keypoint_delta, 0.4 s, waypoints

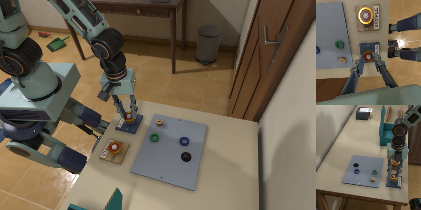R -146 540 452, 1 100 0, -99 1 11, 31. Camera 600, -5 74 67, 100 7 0

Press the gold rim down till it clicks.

R499502501496500500505500498
